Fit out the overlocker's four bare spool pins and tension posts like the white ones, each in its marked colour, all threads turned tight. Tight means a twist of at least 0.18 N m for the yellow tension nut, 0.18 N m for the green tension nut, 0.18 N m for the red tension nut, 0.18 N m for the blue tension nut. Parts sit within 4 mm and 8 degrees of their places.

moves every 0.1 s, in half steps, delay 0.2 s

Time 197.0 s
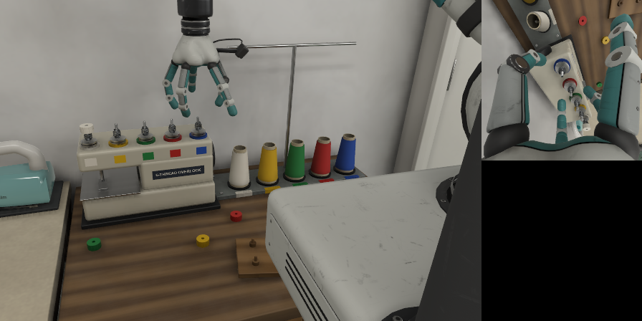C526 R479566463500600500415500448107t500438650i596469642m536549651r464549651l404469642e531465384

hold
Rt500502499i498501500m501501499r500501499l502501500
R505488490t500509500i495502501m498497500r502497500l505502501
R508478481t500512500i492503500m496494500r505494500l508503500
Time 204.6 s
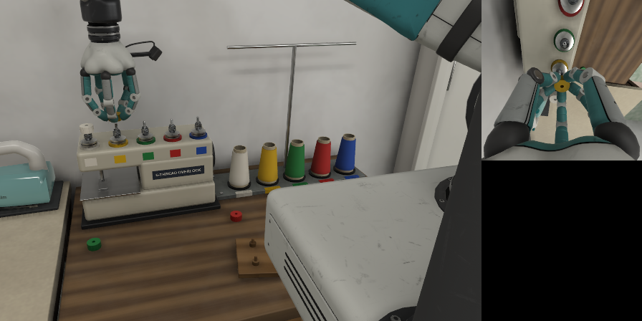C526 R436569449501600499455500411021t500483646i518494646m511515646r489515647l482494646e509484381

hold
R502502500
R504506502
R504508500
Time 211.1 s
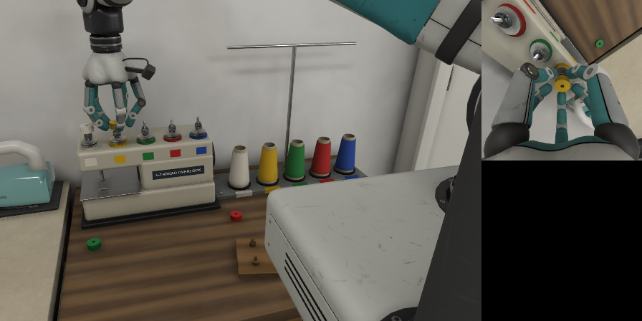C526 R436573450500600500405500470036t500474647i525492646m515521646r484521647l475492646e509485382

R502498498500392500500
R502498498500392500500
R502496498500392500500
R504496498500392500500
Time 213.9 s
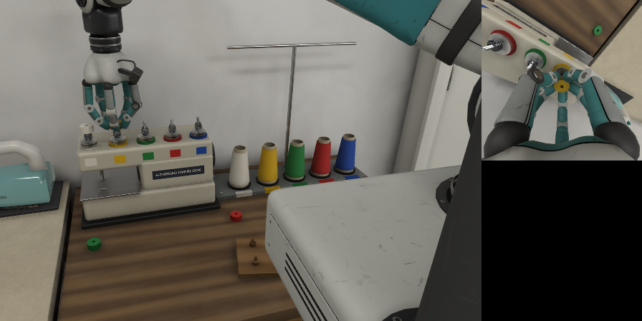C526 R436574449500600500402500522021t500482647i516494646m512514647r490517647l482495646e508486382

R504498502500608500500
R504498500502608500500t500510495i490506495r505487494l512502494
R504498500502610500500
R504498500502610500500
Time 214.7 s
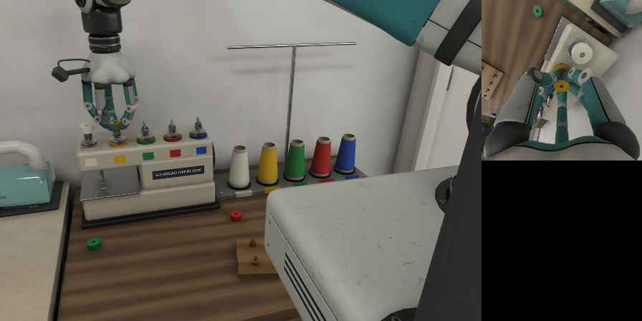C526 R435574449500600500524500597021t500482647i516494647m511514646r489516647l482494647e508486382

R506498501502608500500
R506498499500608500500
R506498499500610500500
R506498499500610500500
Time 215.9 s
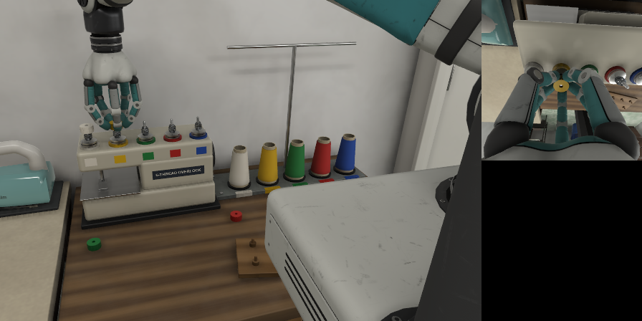C526 R436573450500600500583500444024t500481647i517493647m512515647r489518648l480494648e509486382

Rt500495500i505499500m503504500r497503500l496498500
R502498498500498500500t500492500i509498500m504505500r495505500l493497500
R502496498500468500500t500494500i507499500r497504500l495498500
R502496498502426500500t500498500r499502500l498500500
R502496498502398500500i501500500
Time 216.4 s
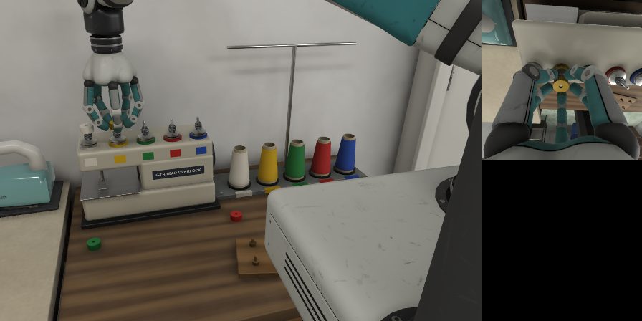C526 R436574450500600499585500447034t500474647i523492646m514519646r485521647l476492647e509486382

R502498498500392500500m500501500r500499500
R504498498500392500500
R504498498500392500500
R504496498500390500500
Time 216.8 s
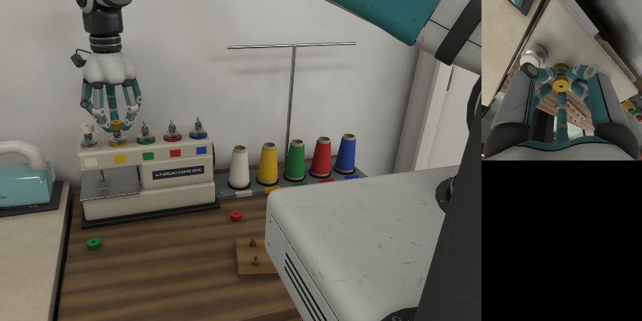C526 R436574450500600500599500516036t500474647i525492646m515521646r485521647l475492647e508486382

R502496498500390500500
R502498498500392500500
R502498498500392500500
R504498498500392500500
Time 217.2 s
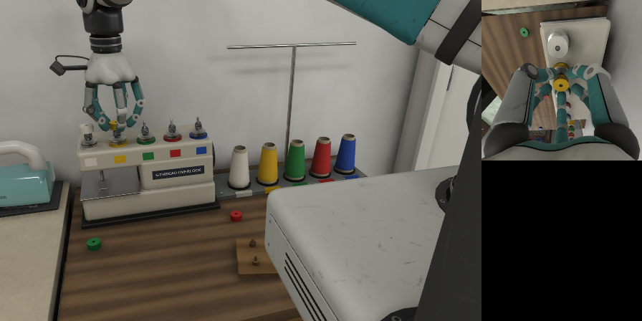C526 R436574450500600500557500582036t500474647i525492646m515521646r485521647l475492647e509486382

R504496498500392500500
R502496498500392500500
R502498498500390500500
R502498496500390500500
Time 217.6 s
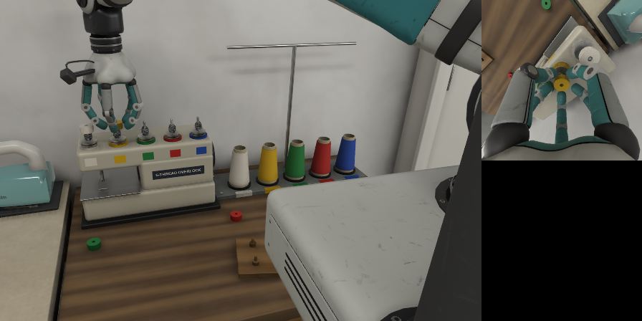C526 R436574450500600501482500598036t500474647i525492646m515521646r485521647l475492647e509485382

R504498498500392500500
R504496498500392500500
R504498498500392500500
R502498498500392500500
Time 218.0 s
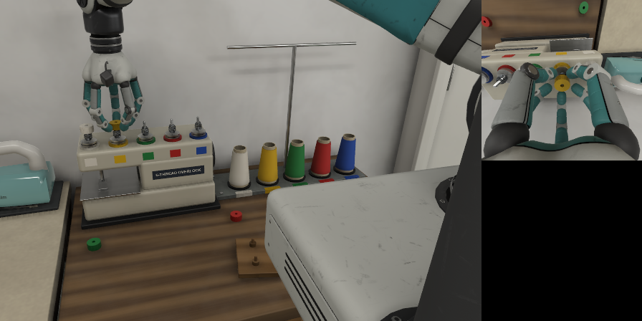C526 R436574450500600500417500556036t500474647i525492646m515521646r485521647l475492647e509485382

R502498498500392500500
R502496498500390500500
R502496498500390500500
R504498498500392500500
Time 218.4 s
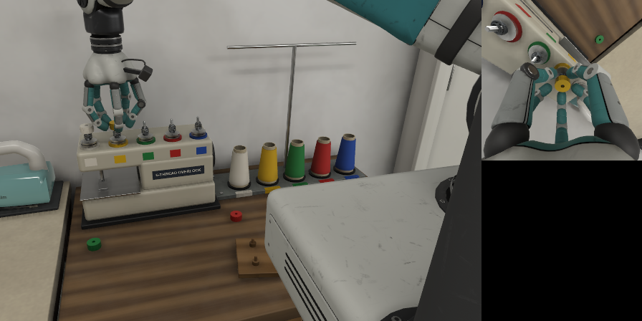C526 R436574450500600500402500479036t500474647i525492646m515521646r485521647l475492647e509486382

R504498498500392500500
R502496498502392500500
R502496498502392500500
R502498496500392500500
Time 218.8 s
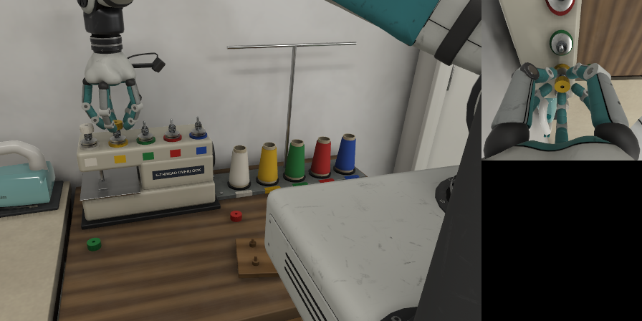C526 R436574450500600500447500415036t500474647i525492646m515521646r485521647l475492647e509486382

R504498498500390500500
R502498498500390500500
R502496498500408500500t500503500i498501500m499498500r502497500l503501500
R502498498500448500500t500506500i496501500m497496500r503496500l505502500
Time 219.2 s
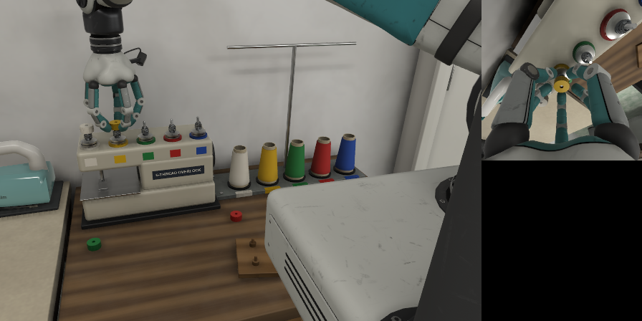C526 R436574450500600500523500403036t500474647i525492646m515521646r485521647l475492647e509486382

Ri496501500r504495500l505502500
Rt500506500i496501500m497496500r504495500l506502500
R504496498t500506500i496502500m497496500r504495500l506502500
Rt500506499i496502500m497496500r501499499l504501499
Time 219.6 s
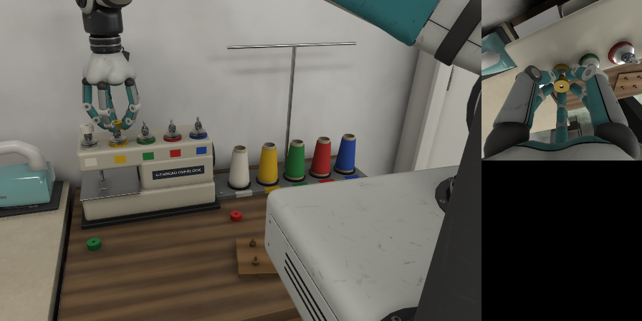C526 R436574450500600500554500416027t500479647i522493646m513518647r487517647l479494647e508486382

Rt500500499i495502500m498498500l501500499
R504498498500516500500t500500499i495501500m500500499
R504498498500556502500t500502499i499500500m499498499r501498499l503501499
R502498498500592502500t500507497i496501497m496495497r504494497l508503496
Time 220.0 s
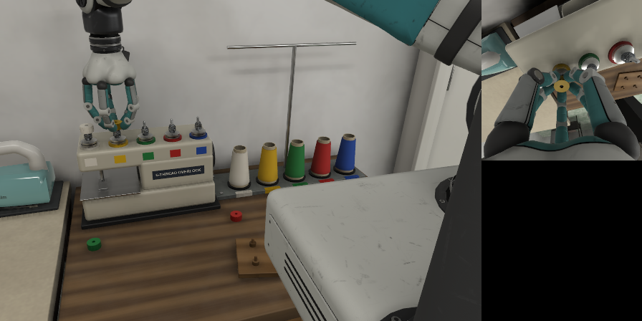C526 R436574450500600500553500415024t500481647i518495647m512516647r488517647l480494648e508486382

R502498498500606500500t500510496i492503495m492491495r507490495l513504494
R502498498500608500500t500511495i489504493m490488493r508487492l515504492
R502496498500610500500l514504493
R502496498500610500500r507487493l513504494
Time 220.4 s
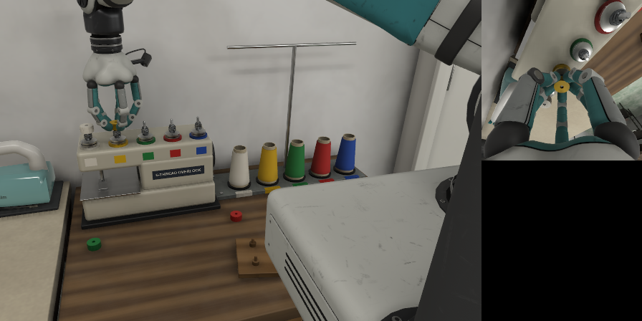C526 R436574450500600500490500400022t500483647i517495646m512515647r489517647l482494647e509486382

R502496498500608500500m490490493
R502496498500608500500
R502496500500610500500
R502496500502610500500
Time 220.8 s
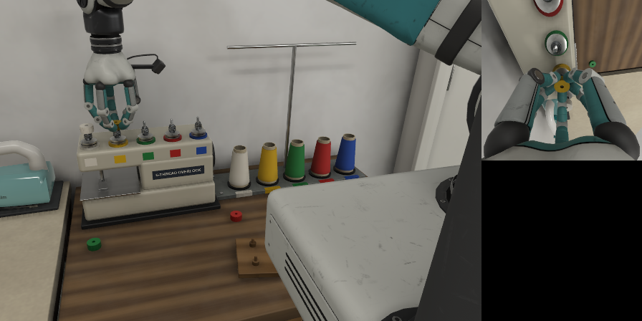C526 R436574450500600500422500437021t500483647i517495646m512515647r489516647l483494647e509486382

R502496500502608500500
R502496500500608500500
R502496500500610500500
R502496502502610500500
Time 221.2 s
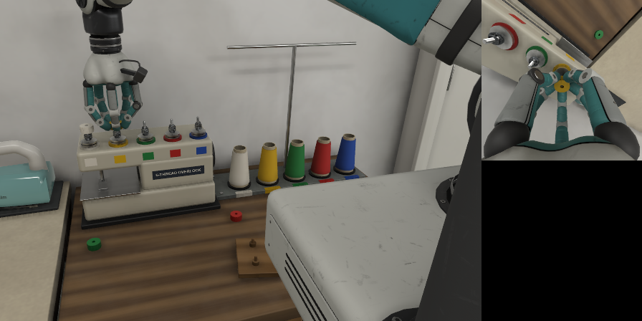C526 R436574449500600500402500522021t500483647i517495646m512515647r489516647l483494647e508486382

R504496502502608502500
R504496502500608502500
R504496502500610500500i489504494m488491493r506488494l512506493
R504496502500610500500
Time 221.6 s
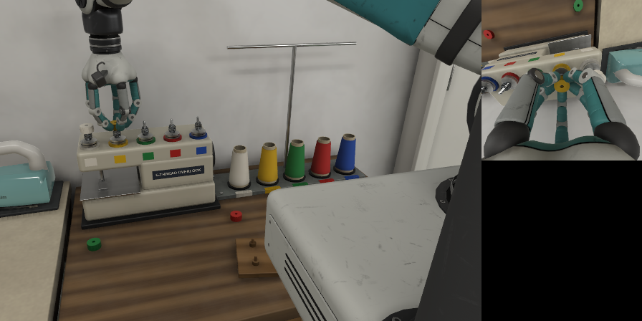C526 R436574449500600500439500580021t500482647i517495646m512515647r489516647l483494647e508486382

R504496500502608500500
R506496503502608500500
R506498503500608500500
R506498501500610500500
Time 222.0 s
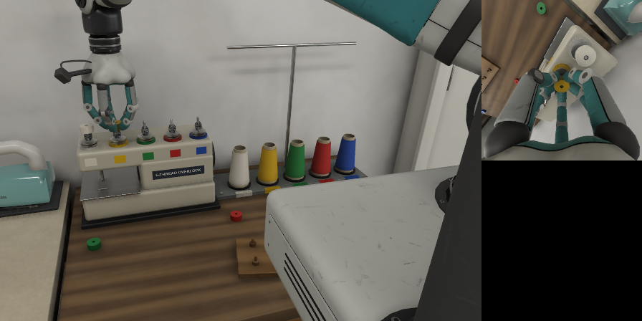C526 R435574449500600500515500599021t500482647i517495646m512515647r489515647l483494647e508486382

R506496501502610500500
R506496501502608500500
R506498501500608500500
R506498501500610500500
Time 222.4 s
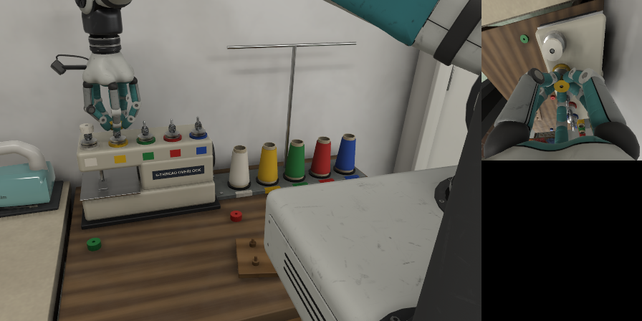C526 R435574449500600500581500559021t500482647i517495646m511515647r489515647l483494647e508486382

R506498499500610500500
R506496499500608500500
R506496499500604500500t500508496i492503496m492492495r506491495l510505495
R506498499500570500500t500503498i497501498m497497498r502496498l504502498
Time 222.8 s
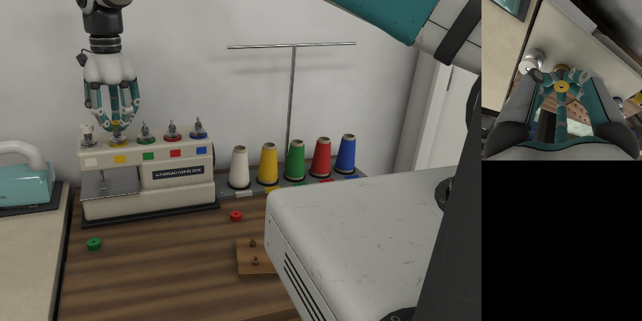C526 R435574450500600500599500483021t500482647i516495646m511515647r489515647l482494647e508486382

R504496498502530500500t500499500i501500500m500501500r499500500l499500500
hold
R504498498i501500500m500501500r500501500
Rt500499500i501500500m500501500r500501500l500500499
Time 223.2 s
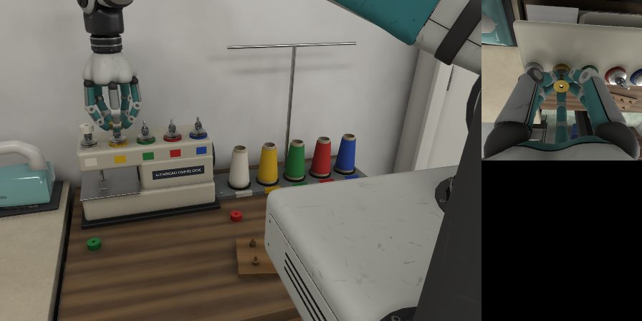C526 R436574450500600500583500444024t500481647i517494646m512516647r488516648l481493648e509486382

Rt500498500i503499500m501502500r499502500l498499500
Rt500493499i506498500m503505499r496505499l494498499
R504498498500490500500t500493499i506498500r497504499l493498499
R502498498500452500500t500496499l496499499
R502496498500412500500l499500500
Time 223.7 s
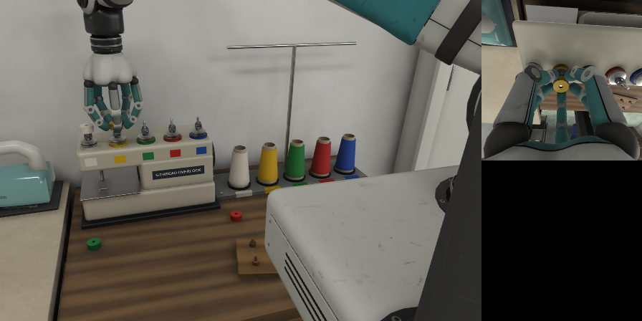C526 R436574450500600500584500445031t500476647i521493646m514519647r486519647l477492647e509485382

R502496496500394500500
R502496498500392500500
R502498498500392500500l500501500
R504498498500392500500
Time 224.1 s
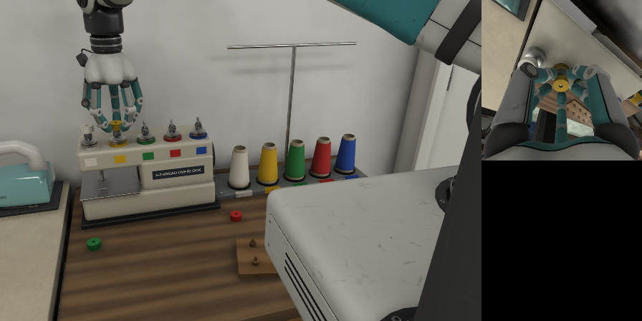C526 R436574450500600500600500504036t500474646i524492646m515521646r484521647l475491647e509486382

R504498498500392500500
R502496498500390500500
R502498498500390500500
R502498498500392500500
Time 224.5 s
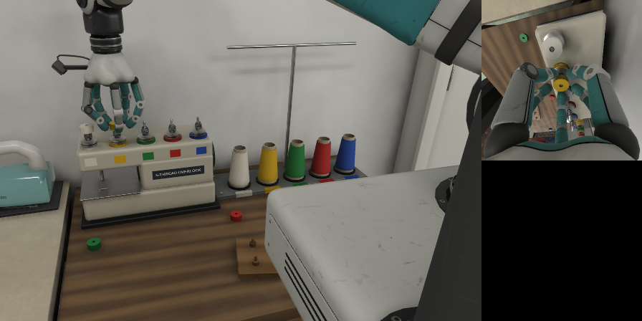C526 R436574450500600500567500574037t500474646i524492646m515521646r484521647l475492647e509486382

R504498498500392500500
R504496498500392500500
R502496498500392500500
R502496498500392500500
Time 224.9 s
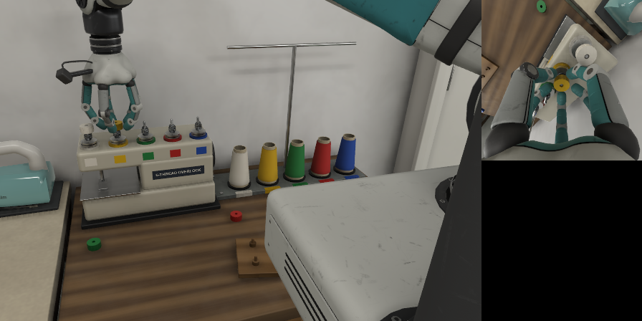C526 R436574450500600500493500600037t500474646i524492646m515521646r484521647l475492647e508486382

R502498498500390500500
R504498498500390500500
R504498498500392500500
R502496498500392500500
